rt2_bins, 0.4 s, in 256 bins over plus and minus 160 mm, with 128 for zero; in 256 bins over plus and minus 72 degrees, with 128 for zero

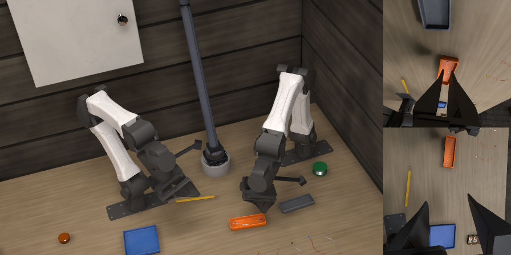R 220 -143 167, 23 36 -90, 95 10 28, 75. L 285 56 52, -7 -34 -94, 98 -19 0, 14. Camera 1426 -402 1419, -75 18 -64, 31 95 -10

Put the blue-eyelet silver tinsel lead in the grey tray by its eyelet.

0 128 128 128 128 128 128 0 126 120 108 127 128 127 209
